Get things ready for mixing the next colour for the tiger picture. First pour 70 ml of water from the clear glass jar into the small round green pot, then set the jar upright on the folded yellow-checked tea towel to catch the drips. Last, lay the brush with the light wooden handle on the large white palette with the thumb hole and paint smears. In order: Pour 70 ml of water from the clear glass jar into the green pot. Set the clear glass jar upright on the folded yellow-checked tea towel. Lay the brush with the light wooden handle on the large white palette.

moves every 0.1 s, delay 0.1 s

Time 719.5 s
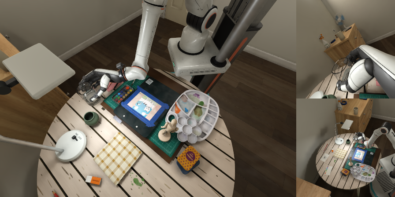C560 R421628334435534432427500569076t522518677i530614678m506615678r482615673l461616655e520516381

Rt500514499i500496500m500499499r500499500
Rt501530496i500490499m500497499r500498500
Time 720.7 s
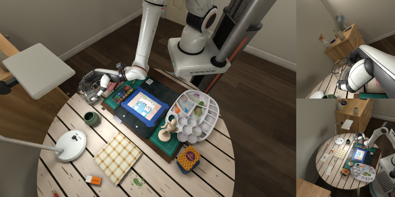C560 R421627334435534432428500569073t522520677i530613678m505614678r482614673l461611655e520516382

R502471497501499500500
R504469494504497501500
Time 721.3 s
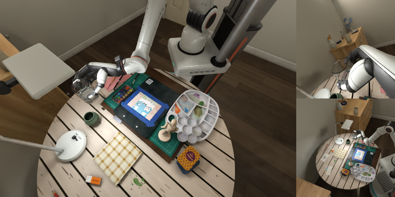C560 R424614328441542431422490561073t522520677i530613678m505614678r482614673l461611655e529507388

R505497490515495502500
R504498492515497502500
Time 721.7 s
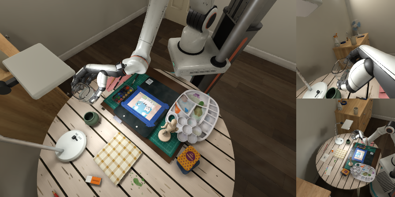C560 R426615324443555439419474552073t522520677i530613678m505614678r482614673l461611655e532505388

R502500493515500503500
R502501492516500503500
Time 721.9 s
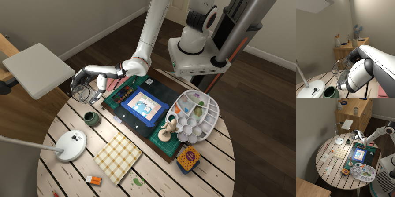C560 R426615322442561446419467548073t522520677i530613678m505614678r482614673l461611655e533506386

R503502492516500502500
R503502492515500502500
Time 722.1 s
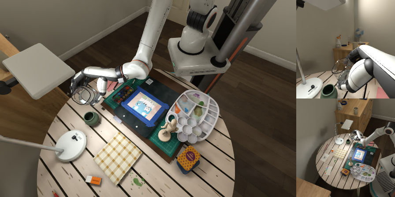C560 R426616321441566454420459544073t522520677i530613678m505614678r482614673l461611655e533506384

R502501492515500503500
R502502492516499503500
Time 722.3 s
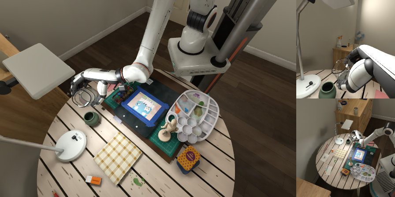C560 R426617319439570462421453539073t522520677i530613678m505614678r482614673l461611655e533507382

R503502493515499503500t500539492r501496500
R502501494514500503500
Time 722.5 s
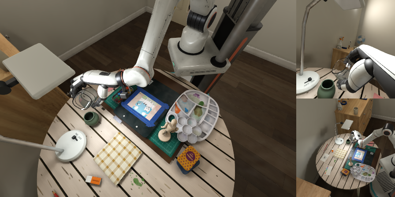C560 R427618318438573470422447532073t522520677i530613678m505614678r482614673l461611655e533509379

R502501495513500502500
R502500495510500501500
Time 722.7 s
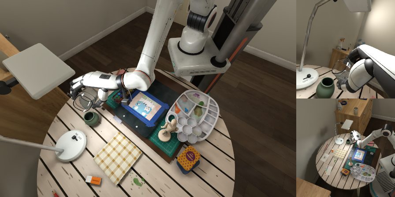C560 R427619317436574478423442527073t522520677i530613678m505614678r482614673l461611655e533510377

R502500497507500501500
R502499499505499501500
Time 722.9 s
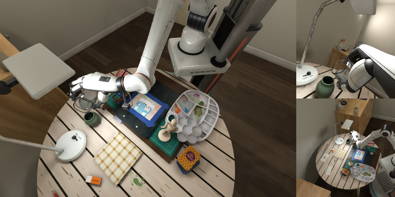C560 R427620316436575484424440523073t522520677i530613678m505614678r482614673l461611655e533512375

hold
hold
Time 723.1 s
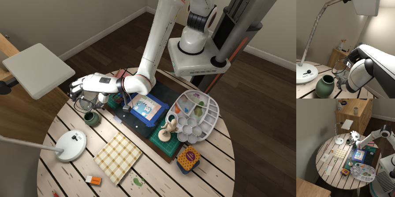C560 R427620316435575486424438520073t522520677i530613678m505614678r482614673l461611655e533512374

hold
hold
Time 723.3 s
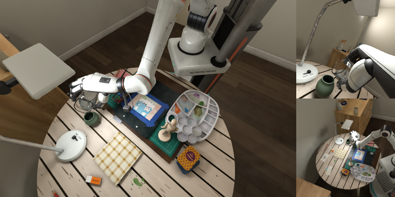C560 R427620316435575486424438520073t522520677i530613678m505614678r482614673l461611655e533512374

R501498501
R500499501
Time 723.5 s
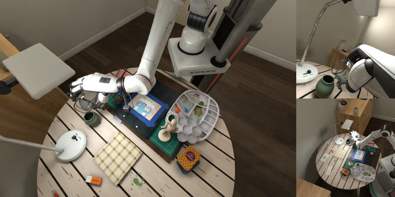C560 R427620316435575485424438520073t522520677i530613678m505614678r482614673l461611655e533512374

R499503500502500501500
R498506499503500501500
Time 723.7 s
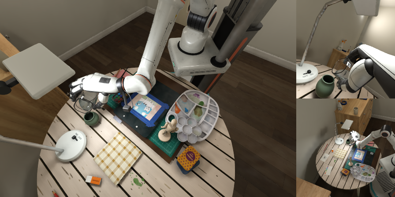C560 R427620316435575486424438520073t522520677i530613678m505614678r482614673l461611655e533512374

R499504499504500501500
R500499499505500501500
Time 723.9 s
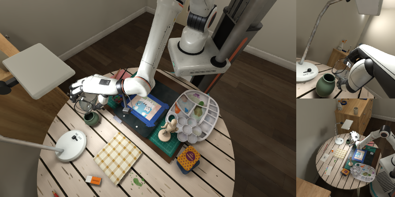C560 R426622315435575488424437518073t522520677i530613678m505614678r482614673l461611655e532514373

R502496499507500502500
R502496499508500502500
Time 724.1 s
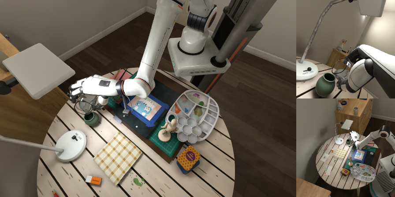C560 R426622315434575491425436516073t522520677i530613678m505614678r482614673l461611655e532515372

R501497499508500501500
R501497499506500501500
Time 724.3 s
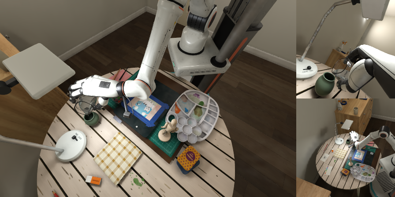C560 R426622315433574495426434512073t522520677i530613678m505614678r482614673l461611655e532515371

R501497500504500501500
R501497500503499501500
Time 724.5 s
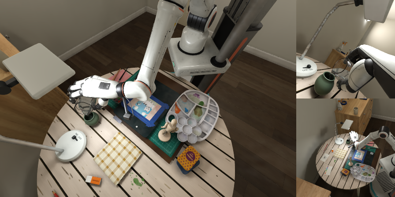C560 R426622315433574498426433509073t522520677i530613678m505614678r482614673l461611655e532516370

hold
R502497500502500501500
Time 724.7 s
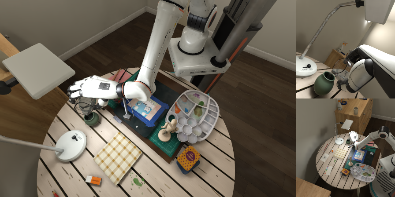C560 R426622315432574499427432508073t522520677i530613678m505614678r482614673l461611655e532516370

hold
R501497500502500500500
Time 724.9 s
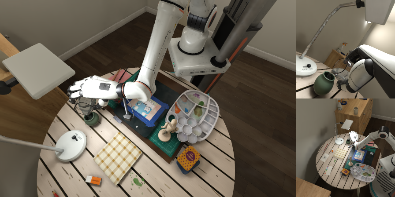C560 R426621314432573500427432507073t522520677i530613678m505614678r482614673l461611655e532516370

R501498501502500500500
R501498501502500501500
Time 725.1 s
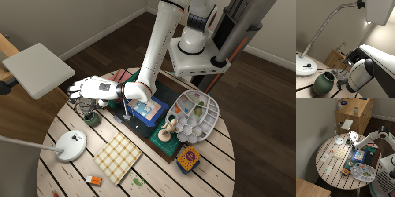C560 R426621314432573501427432506073t522520677i530613678m505614678r482614673l461611655e532516370

R501498500502500501500
R501497500502500500500
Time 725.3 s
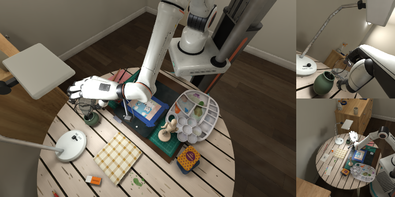C560 R426621314431573502427431505073t522520677i530613678m505614678r482614673l461611655e532516369

R502497501502500500500
R502498501502500500500
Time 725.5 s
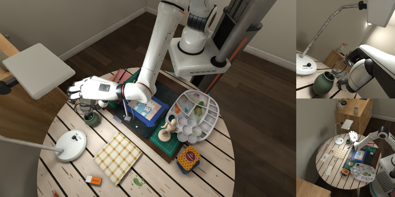C560 R426621314431573503427431504073t522520677i530613678m505614678r482614673l461611655e532517369

R501498500502500501500
R501498500502500501500
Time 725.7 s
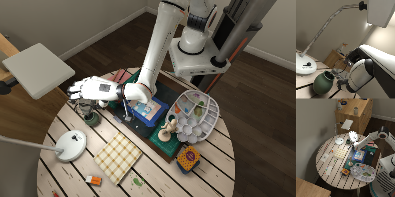C560 R426621314431573504427431503073t522520677i530613678m505614678r482614673l461611655e532517369

R501497500502500500500
R501497500502500500500
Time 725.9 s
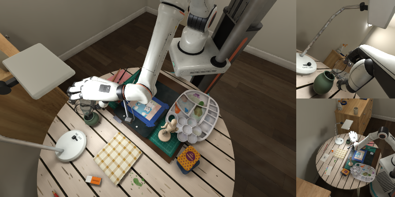C560 R426621314431572505428431502073t522520677i530613678m505614678r482614673l461611655e532517369

R501497500502500501500
R501498501
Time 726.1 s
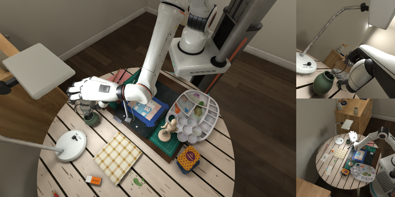C560 R426621314431572506428431501073t522520677i530613678m505614678r482614673l461611655e532517369

R501498502498500500500
R500499504494500499500
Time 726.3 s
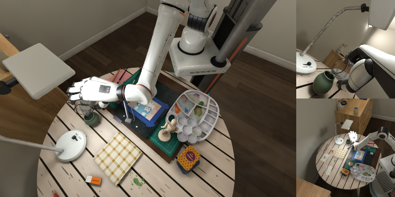C560 R426621314431572506428430501073t522520677i530613678m505614678r482614673l461611655e532517368

R500499505490500498500
R500500505487500497500
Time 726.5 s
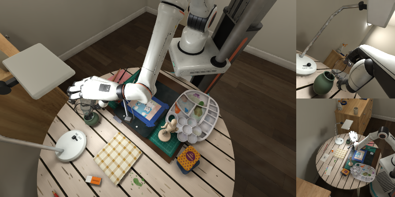C560 R426621314431573502427431505073t522520677i530613678m505614678r482614673l461611655e532517369

R501501506484500497500
R500500506483500497500
